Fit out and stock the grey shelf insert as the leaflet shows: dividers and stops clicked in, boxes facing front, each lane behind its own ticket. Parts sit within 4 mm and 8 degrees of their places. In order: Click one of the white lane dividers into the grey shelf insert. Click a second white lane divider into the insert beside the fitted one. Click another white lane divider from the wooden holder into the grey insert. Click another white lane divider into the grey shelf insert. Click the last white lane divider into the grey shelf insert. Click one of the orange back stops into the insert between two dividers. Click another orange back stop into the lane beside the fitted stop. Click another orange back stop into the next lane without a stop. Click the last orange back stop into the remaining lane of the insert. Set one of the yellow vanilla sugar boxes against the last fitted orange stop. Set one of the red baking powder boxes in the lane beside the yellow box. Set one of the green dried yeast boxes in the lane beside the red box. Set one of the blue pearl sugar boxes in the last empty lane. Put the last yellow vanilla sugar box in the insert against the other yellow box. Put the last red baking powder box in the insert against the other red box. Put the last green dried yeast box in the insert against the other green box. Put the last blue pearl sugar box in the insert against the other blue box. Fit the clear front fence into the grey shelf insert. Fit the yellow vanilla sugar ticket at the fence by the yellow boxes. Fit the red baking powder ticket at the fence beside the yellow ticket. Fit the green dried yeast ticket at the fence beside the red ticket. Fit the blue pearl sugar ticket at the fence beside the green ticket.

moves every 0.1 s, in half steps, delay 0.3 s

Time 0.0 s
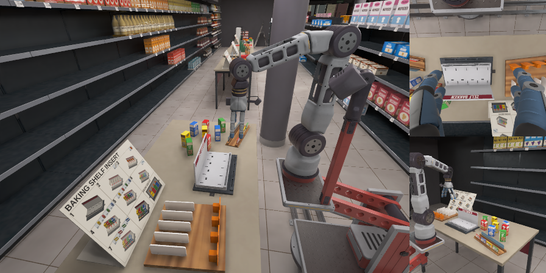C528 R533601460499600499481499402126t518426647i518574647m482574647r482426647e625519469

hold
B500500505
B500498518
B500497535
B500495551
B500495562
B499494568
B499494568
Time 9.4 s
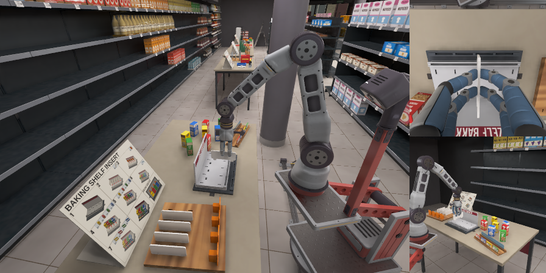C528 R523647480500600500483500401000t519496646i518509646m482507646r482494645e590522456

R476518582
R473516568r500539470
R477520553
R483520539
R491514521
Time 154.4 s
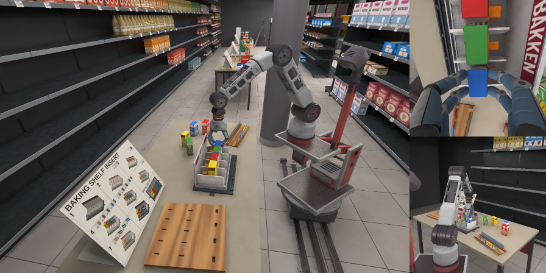C528 R514649506499600499402499520035t518475647i518525647m482526646r482475647e592539535

R474464574500510500500
R458494589500512498500
R448510589500514498500i500501500
R437522585502514498500
R432522579502514500500
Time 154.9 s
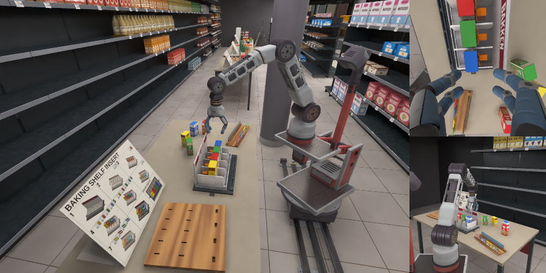C528 R510631516499600498403499524057t518463647i518537647m482537646r482463647e596535541

R425524574502514500500
R422522569502514500500
R415522562502512500500
R413522555500512500500
R413522543500512500500
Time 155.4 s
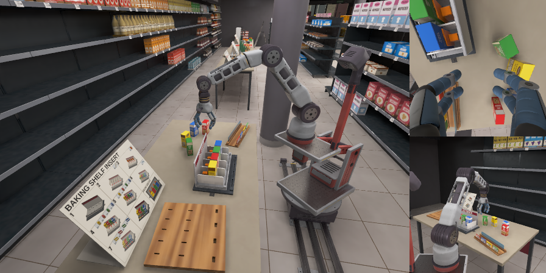C528 R494635538500600499407500536058t518463647i518537647m482537646r482463647e583543548

R417520533502510500500
R428524521502508500500
R441530516502506502500
R459534510500504502500
R476536505
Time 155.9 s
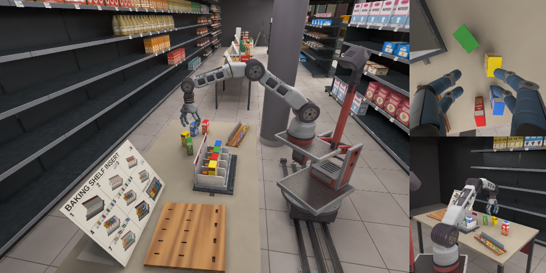C528 R471641551500600500411501546058t518463647i518537647m482537646r482463647e564563554

R489524502
R498508500
hold
hold
R503520497t500502500i500498500m500498500r500502500
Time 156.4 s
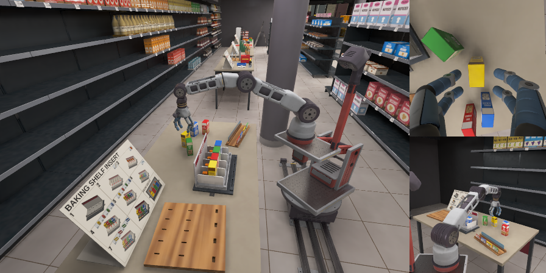C528 R462649554500600500413500549058t518463647i518537647m482537646r482463647e555577555

R507540495500500502500t500505500i500495500m500495500r500505500
R507542497t500505500
R502528500t500505500i500495500m500495500r500505500
R500516500t500506500i500495500m500495500r500505500
Rt500506500i500495500m500495500r500505500
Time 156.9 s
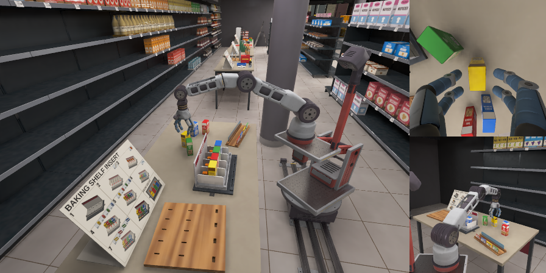C528 R462653553500600500413500549055t518465647i518536647m482536646r482464647e556577555

Rt500506500i500495500m500495500r500505500
Rt500506500i500495500m500495500r500505500
Rt500506500i500495500m500495500r500505500
Rt500506500i500495500m500495500r500505500
Rt500501500i500499500m500500501r500505500
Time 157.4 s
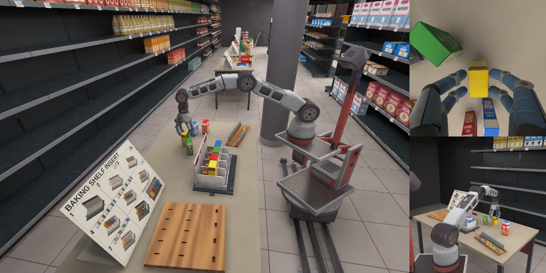C528 R463657553499600499413499549039t518474647i518528647m482528646r482472647e556577555

Rm500501500r500502500
Rt500507498i500491498m500491498r500507498
R500496500t500513495i500483494m500483494r500514495
R500474500t500517494i500477492m500477492r500520493
R498446500m500479492
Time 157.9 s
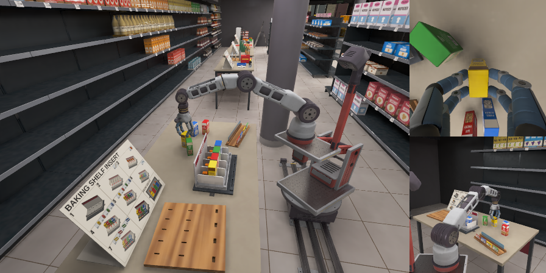C528 R463657553499600499413499549033t518477647i518526647m482526647r482477647e556577555

R500418498m500480493r500519493
R503402495
R506390491500498502500
R508392483500496502500
R519400467502494502500
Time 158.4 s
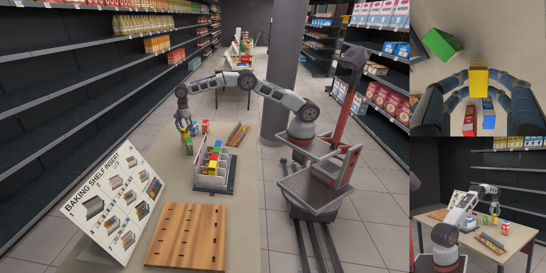C528 R462647553499600499413499549029t518479647i518524646m482524646r482478646e557574555

R529416449501494504500
R544442428501494504500
R552468411501492504500
R555478403501492504500
R557480404501492504500
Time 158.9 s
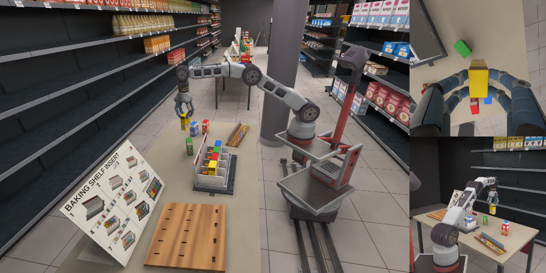C528 R467620546496600500411497545029t518479647i518524646m482524646r482478646e563565551

R557482404501492504500
R558480402501492504500
R556478404501492504500
R556480404501492504500
R557480404501492506500
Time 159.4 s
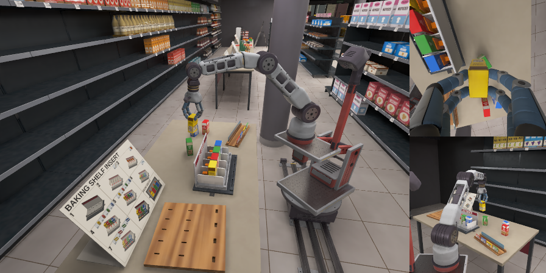C528 R481614522492600501408492539029t518479647i518524646m482524646r482478646e578548541

R557480404501490506500
R557478404503490505500
R556480404503492505500
R556480402501492504500
R556480404501492504500
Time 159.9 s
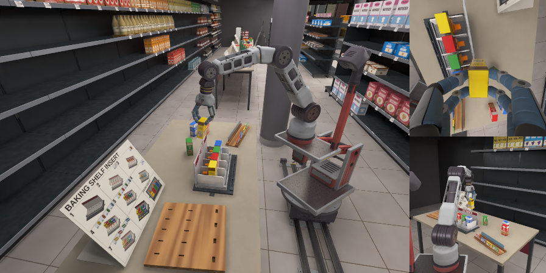C528 R496608496486599501406487531029t518479647i518524646m482524646r482478646e592540531

R556482404501492504500
R555488405501494504500
R548518418501494504500
R538556437502494502500
R523582460502494502500
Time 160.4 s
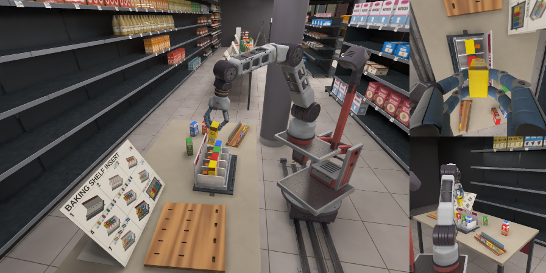C528 R511603470482598502405482524029t518479647i518524646m482524646r482478646e600537522

R513590478
R506584491500498502500
R503574497
R502562500
R502550500
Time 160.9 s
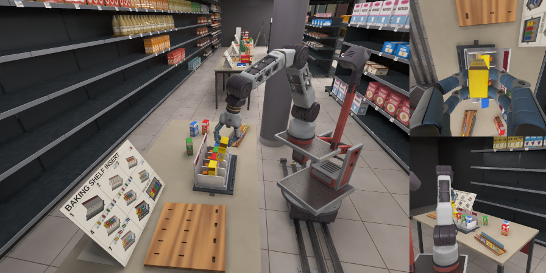C528 R520618456479598503404479519029t518479647i518524646m482524646r482478646e603539514

R500526500
R500510500
hold
hold
R502504500500498498500
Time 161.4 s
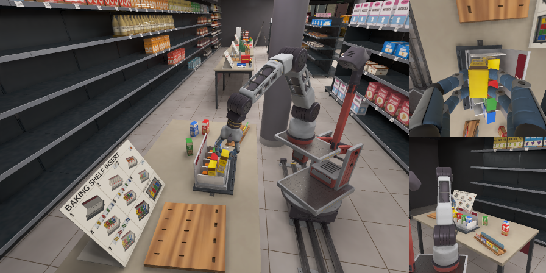C528 R520633455479598503404479519029t518479647i518524646m482524646r482478646e601541512

R504508501500496498500
R500512500
R498514500
R496522501
R498528502
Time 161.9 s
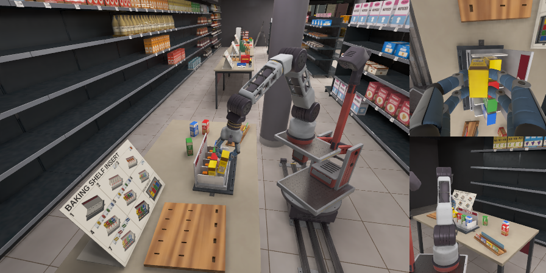C528 R520634455479598503404479518029t518479647i518524646m482524646r482478646e600542512

R498536500
R498540500
R498542500
R500538500
R500526500
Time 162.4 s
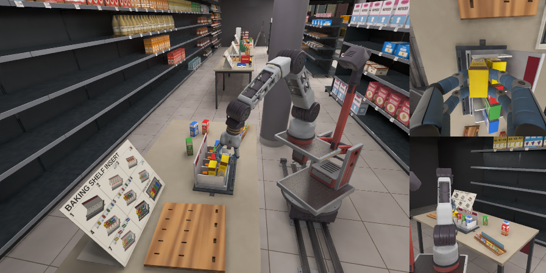C528 R520641455479598502404479517029t518479647i518524646m482524646r482478646e599543511

R500516500
R500510500
hold
R500502500
hold
